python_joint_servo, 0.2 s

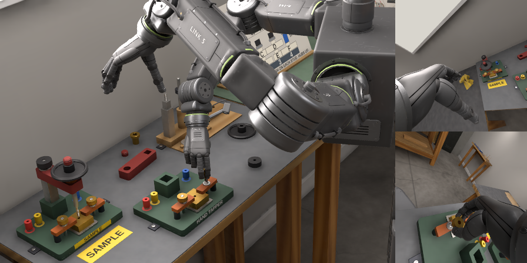R joints 89 27 -115 103 110 -35 -45, 408 19 91, 0 0 -100, -24 97 0, 19, tips 13 23 104, 20 55 106, 5 55 105, -9 35 47, -18 35 43. L joints 164 68 -129 113 101 -81 40, 441 311 472, 0 0 -100, -100 0 0, 81, tips 13 10 103, 18 -89 104, 3 -90 105, -11 -90 102, -24 -88 86. Torso joints 799. Base. Camera 3 1350 1010, 26 -83 -50, -96 -26 -7
right.servo_j([1.548, 0.467, -1.998, 1.792, 1.923, -0.609, -0.778])
right.gripper.move(0.019)
right.move_thumb(0.013, 0.023, 0.104)
right.move_index(0.020, 0.055, 0.106)
right.move_middle(0.005, 0.055, 0.105)
right.move_ring(-0.009, 0.035, 0.047)
right.move_little(-0.018, 0.035, 0.043)
left.servo_j([2.871, 1.181, -2.259, 1.974, 1.758, -1.413, 0.698])
left.gripper.move(0.081)
left.move_thumb(0.013, 0.010, 0.103)
left.move_index(0.018, -0.089, 0.104)
left.move_middle(0.003, -0.090, 0.105)
left.move_ring(-0.011, -0.090, 0.102)
left.move_little(-0.024, -0.088, 0.086)
torso.move(0.799)
base.move(0.000, 0.000, 0.000)

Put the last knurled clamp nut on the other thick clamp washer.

right.servo_j([1.536, 0.476, -1.989, 1.791, 1.933, -0.607, -0.796])
right.gripper.move(0.005)
right.move_thumb(0.014, 0.037, 0.100)
right.move_index(0.019, 0.046, 0.103)
right.move_middle(0.005, 0.049, 0.102)
right.move_ring(-0.009, 0.036, 0.047)
